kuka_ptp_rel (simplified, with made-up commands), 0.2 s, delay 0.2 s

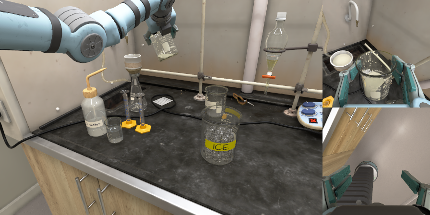R joints 70 0 45 0 -115 0, 553 -211 206, 0 0 -100, 0 -100 0, 120. L joints 57 48 49 -17 -75 -111, 432 751 295, 9 83 -55, 95 9 30, 78. Torso joints 488. Camera 318 -11 400, 12 88 -46, 99 -16 -5

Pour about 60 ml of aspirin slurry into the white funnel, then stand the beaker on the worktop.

R: PTP_REL {A1 -0.10, A2 0.01, A3 0.25, A4 0.01, A5 -0.14, A6 -0.01}
L: PTP_REL {A1 -9.75, A2 3.14, A3 12.84, A4 5.93, A5 -4.13, A6 -0.20}
L: GRIP(65.7)
